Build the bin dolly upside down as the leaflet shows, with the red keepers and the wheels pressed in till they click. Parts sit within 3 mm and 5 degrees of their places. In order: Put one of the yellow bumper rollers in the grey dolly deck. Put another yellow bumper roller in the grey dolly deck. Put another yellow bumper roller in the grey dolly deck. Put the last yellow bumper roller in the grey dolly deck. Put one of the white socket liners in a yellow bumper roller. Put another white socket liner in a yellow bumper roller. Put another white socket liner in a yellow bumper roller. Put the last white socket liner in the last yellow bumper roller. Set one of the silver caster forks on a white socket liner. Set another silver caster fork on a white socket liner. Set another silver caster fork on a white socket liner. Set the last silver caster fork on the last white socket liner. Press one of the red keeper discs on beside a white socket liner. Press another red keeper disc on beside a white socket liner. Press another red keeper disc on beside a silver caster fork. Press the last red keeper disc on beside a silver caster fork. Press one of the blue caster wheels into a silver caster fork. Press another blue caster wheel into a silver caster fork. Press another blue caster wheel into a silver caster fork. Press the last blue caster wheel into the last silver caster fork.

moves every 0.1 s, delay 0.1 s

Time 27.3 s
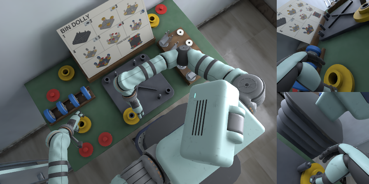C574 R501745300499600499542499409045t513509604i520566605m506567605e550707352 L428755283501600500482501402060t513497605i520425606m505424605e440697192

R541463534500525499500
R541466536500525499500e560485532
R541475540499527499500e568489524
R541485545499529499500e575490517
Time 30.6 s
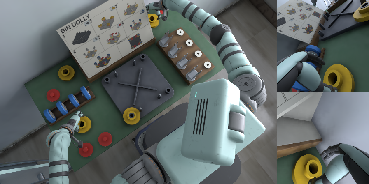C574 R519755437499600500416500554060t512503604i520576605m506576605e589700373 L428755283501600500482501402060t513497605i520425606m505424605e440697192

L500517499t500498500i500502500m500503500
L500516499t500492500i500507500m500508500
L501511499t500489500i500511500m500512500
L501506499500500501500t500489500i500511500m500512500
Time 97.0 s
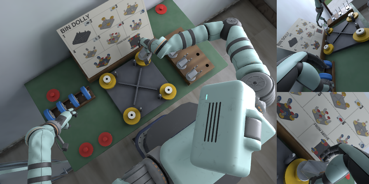C574 R507738375500600502443498582052t513507605i520571606m505572606e593687372 L428723282501600500466501406035t513485604i520436605m506436605e437670191

R517471502
R532484504499500500500
R545495506
R551504507499500500500
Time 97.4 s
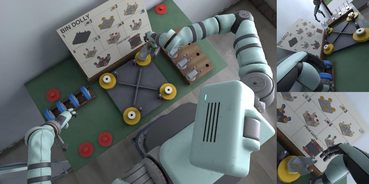C574 R517728376499600502443498582053t513507605i520571606m505572606e601679375 L428723282501600500466501406035t513485604i520436605m506436605e437670191

R553511507
R551515506499500500500
R547515506
R535511505499500499500
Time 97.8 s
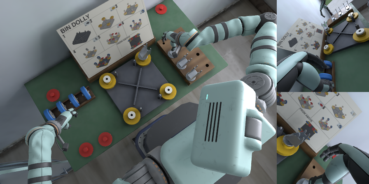C574 R539733380499600501442499582053t513507605i520571606m505572606e624676371 L428723282501600500466501406035t513485604i520436605m506436605e437670191

R522507502
R511503501
hold
hold
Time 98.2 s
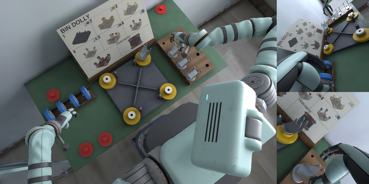C574 R548737381500600500442500582053t513507605i520571606m505572606e634673367 L428723282501600500466500406035t513485604i520436605m506436605e437670192

hold
R501508499
R501519499
R500526499
R500528500t500503500i500498500m500497500e495517499
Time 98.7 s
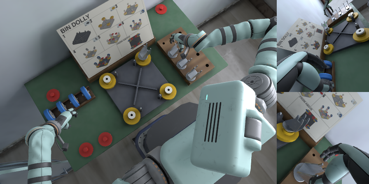C574 R547741381500600500443500582053t513507605i520571606m505572606e633676367 L428723282501600500466501406035t513485604i520436605m506436605e437670192

R501524499t500508500i500493500m500491500e496513499
R501516499t500512500i500489500m500488500
R501507499t500511500i500489500m500487500
Rt500510500i500494500m500494500
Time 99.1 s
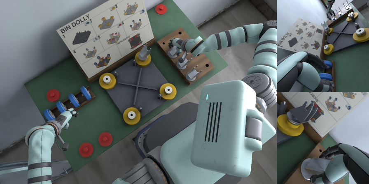C574 R547752381500600500443500582039t513513605i520565606m505564606e632682366 L428723282501600500466500406035t513485604i520436605m506436605e437670192

R501499499t500500499i500498499m500498499
Rt501510497i499494498m500494497
Rt501520494i499489497m500489495
R501498500t502528492i498486497m500486495
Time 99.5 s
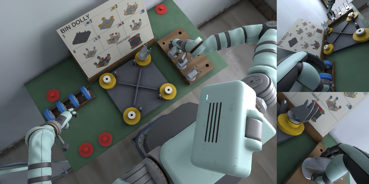C574 R547752381500600500443500582034t513515604i520561605m505561606e632683366 L428723282501600500466500406035t513485604i520436605m506436605e437670192

R501492500
R501484500
R500473499
R500464499500499500500
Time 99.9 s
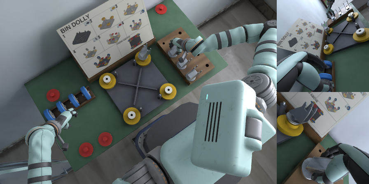C574 R547749381500600500443500582031t513516604i520560605m506560605e632681366 L428723282501600500466500406035t513485604i520436605m506436605e437670192

R498465497500496500500
R494472494500493500500
R487482488500485500500
R481492482500477500500
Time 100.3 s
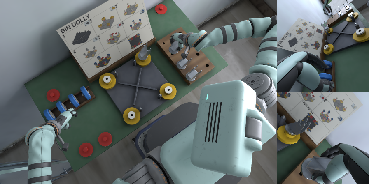C574 R546736380500600500438500578031t513516604i520560605m506560605e633673367 L428723282501600500466500406035t513485604i520436605m506436605e437670192

R477497478500473500500
R475498475500470500500
R475498474499469501500
R475498473499469501500e480499508
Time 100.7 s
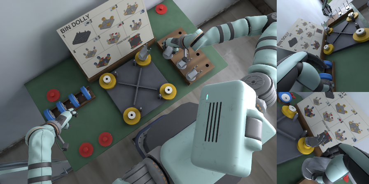C574 R536734370500600500412500548031t513516604i520560605m506560605e629674369 L428723282501600500466500406035t513485604i520436605m506436605e437670192

R476498472500469500500
R476498472500469500500
R477498472500470501500
R478498471500470501500
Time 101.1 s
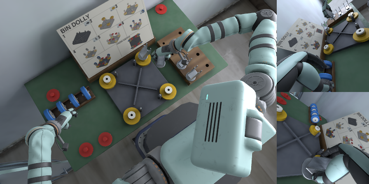C574 R525734358500600500400500503031t513516604i520560605m506560605e619673373 L428723282501600500466500406035t513485604i520436605m506436605e437670192

R479498471500469500500
R480498471500469500500
R480498470500469500500
R481498469500469500500
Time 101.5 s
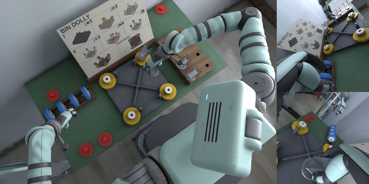C574 R515734346500600500410500457031t513516604i520560605m506560605e604675375 L428723282501600500466500406035t513485604i520436605m506436605e437670192

R482498469499469500500
R482497469499470501500
R483497468500470501500
R484498468500469501500
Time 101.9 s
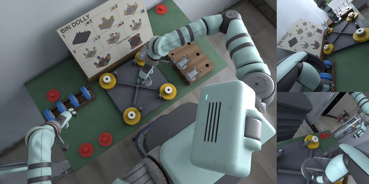C574 R506734332500600499439500421031t513516604i520560605m506560605e587678374 L428723282501600500466500406035t513485604i520436605m506436605e437669191

R485498467500470500500
R486498467500470500500
R487498467500470501500
R487498467500470501500
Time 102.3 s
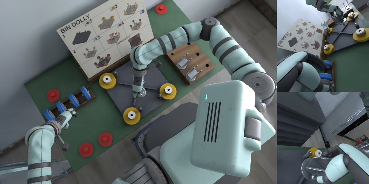C574 R499734318500600499482499402031t513516604i520560605m506560605e568681367 L428723282501600500466500406035t513485604i520436605m506436605e437669191

R488498466501470500500
R489498466501470500500
R490499467500471501500
R491500470500474501500
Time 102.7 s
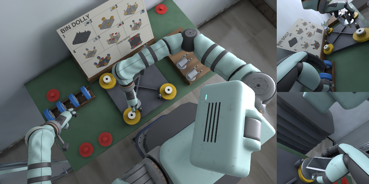C574 R493734303501600500529500404031t513516604i520560605m506560605e549682355 L428723282501600500466500406035t513485604i520436605m506436605e437669192

R494501478500481501500
R498502486500488500500
R500501494500494500500
hold
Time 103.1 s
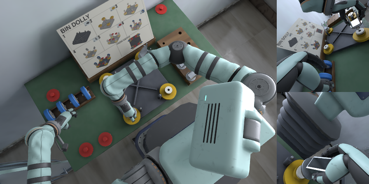C574 R490736292501600499558499418031t513516604i520560605m506560605e538682342 L428723282501600500466501406035t513485604i520436605m506436605e437669192

hold
hold
R502500499501501500500
R503501498502501499500
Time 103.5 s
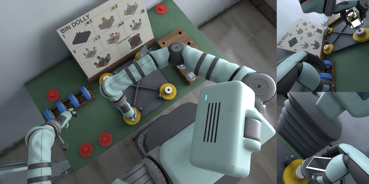C574 R490736292500600499558499418031t513516604i520560605m506560605e538682342 L428723282501600500466500406035t513485604i520436605m506436605e437669192

R503502498
R502502499
R501503500
R501503500
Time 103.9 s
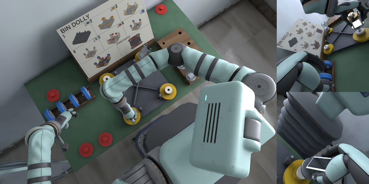C574 R490738292501600501557500418031t513516604i520560605m506560605e537683341 L428723282501600500466501406035t513485604i520436605m506436605e437669192

hold
hold
hold
R502507500
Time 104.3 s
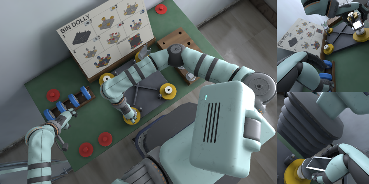C574 R490739292501600501557500418031t513516604i520560605m506560605e537684341 L428723282501600500466501406035t513485604i520436605m506436605e437669192

R501515499501499500500e496503493
R501515499e495500493
R502512500t502521495i500490498m499490497e498501496
R502506500t501507499i500497499m500496499e499501498
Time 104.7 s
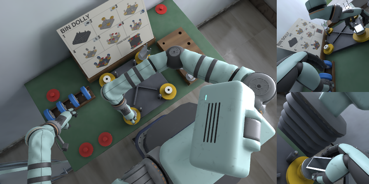C574 R490745292502600502558501418031t513516604i520560605m506560605e537685339 L428723282501600500466501406035t513485604i520436605m506436605e437669192

R502500500t500499500i500501500m500501500
Rt500499500i499501500m500501500
Rt500499500i499502500m500502500
Rt500498500i500502500m500502500
Rt500495500i500506500m500506500
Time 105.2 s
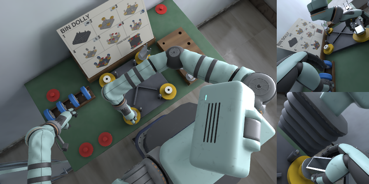C574 R490747292501600502558501418037t513513605i519562605m506562605e536685339 L428723282501600500466501406035t513485604i520436605m506436605e437669192

Ri500506500m500506500
Rt500497500i500505500
Rt500499500
Rt500499500i500502500m500502500
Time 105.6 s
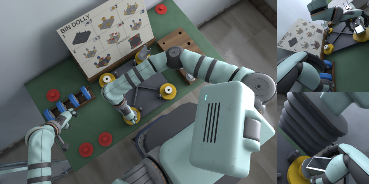C574 R490747292501600502558501418046t512509605i520568606m506568606e536685339 L428723282501600500466501406035t513485604i520436605m506436605e437669192

R501493500t500497500i500504500m500504500
R502485500
R502476500t500498500
R504469503
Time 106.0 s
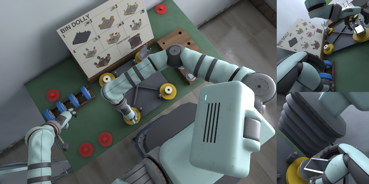C574 R490742292501600502558501418052t512507605i520572606m506572606e536683340 L428723282501600500466501406035t513485604i520436605m506436605e437669192

R511473510
R519481518
R528489527
R534496533
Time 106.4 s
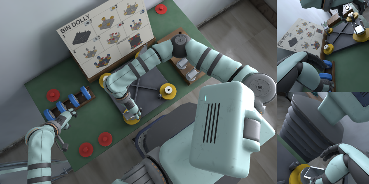C574 R496732298501600502558501418053t512506605i520572606m506572606e540677348 L428723282501600500466501406035t513485604i520436605m506436605e437669192

R537499536
R538500536e537495529
R538500536499500499500
R537499537
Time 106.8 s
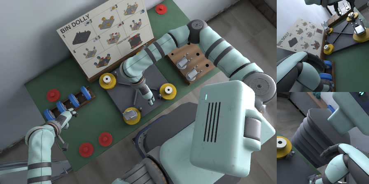C574 R511732314500600502558501418053t512506605i520572606m506572606e556675362 L428723282501600500466501406035t513485604i520436605m506436605e437669192

R537499537
R538500537500500500500
R538500537
R538500537
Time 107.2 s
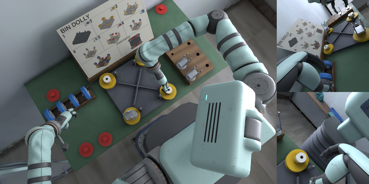C574 R527732330500600501557501418053t512506605i520572606m506572606e575674372 L428723282501600500466501406035t513485604i520436605m506436605e437669191

R538500536500500499500
R538500537
R538500537
R537502537
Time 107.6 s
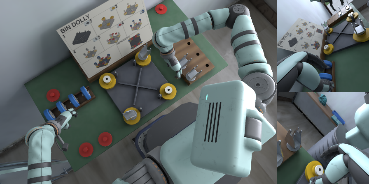C574 R543732347500600501557500418053t512506605i520572606m506572606e593671376 L428723282501600500466501406035t513485604i520436605m506436605e437670191

R535505535500500500500
R533508532
R525507523
R515505514
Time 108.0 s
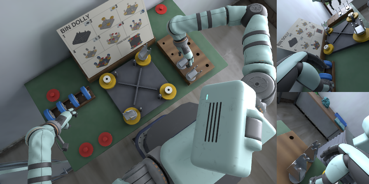C574 R557735361500600500557500418053t512506605i520572606m506572606e609669375 L428723282501600500466501406035t513485604i520436605m506436605e437670191

R507502507
hold
hold
R501499499
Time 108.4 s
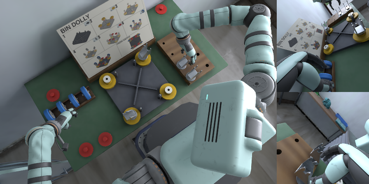C574 R559736364500600500557500418053t512506605i520572606m506572606e611669375 L428723282501600500466501406035t513485604i520436605m506436605e437670191

R501501499
R501509499
R501518499499500499500
R501526500
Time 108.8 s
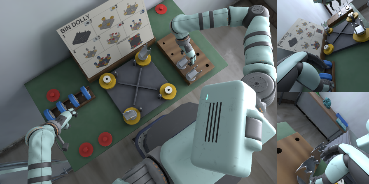C574 R559739364500600500557500418053t512506605i520572606m506572606e611671375 L428723282501600500466501406035t513485604i520436605m506436605e437670191

R500529500t500503500i500498500m500497500
R501524499t500508500i500492500m500491500
R502516499t500512500i500489500m500488500
R501507499t500511500i500489500m500488500
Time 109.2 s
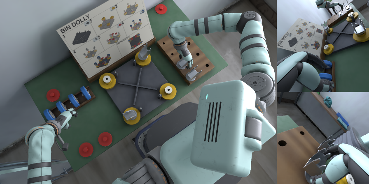C574 R559751364501600499557499418044t513511605i520568606m506567606e609679374 L428723282501600500466500406035t513485604i520436605m506436605e437670191

R501501499t500510500i500494500m500494500
Rt500499500i500499500m500498500
Rt501509498i500495499m499494498
Rt502520495i499490498m499489496
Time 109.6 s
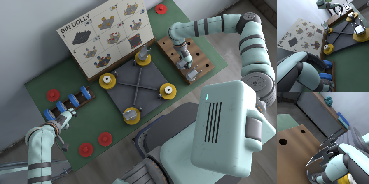C574 R559752364501600499557499418035t512514605i520561606m506561606e609680374 L428723282501600500466501406035t513485604i520436605m506436605e437670191

R501498500t503528491i499487496m499486494
R501492500
R501484500t502528491i499485496m500485495
R501472499
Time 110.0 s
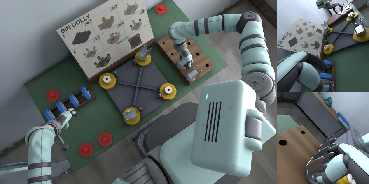C574 R559750364501600500557499418031t513516604i520560605m505560605e609679374 L428723282501600500466500406035t513485604i520436605m506436605e437670191

R500463498
R497466493
R494475486
R487485474
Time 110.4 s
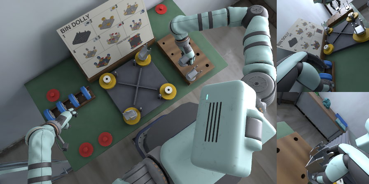C574 R558737362501600500557499418031t512516604i521560605m506560606e610671375 L428723282501600500466500406035t513485604i520436605m506436605e437669191

R480493463
R477498456
R476499453
R476499454
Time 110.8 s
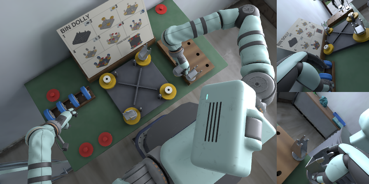C574 R550735345501600500557499418031t512516604i521560605m506560606e603671376 L428723282501600500466500406035t513485604i520436605m506436605e437670192

R478500457
R485502467
R491503479e484505498
R497501490
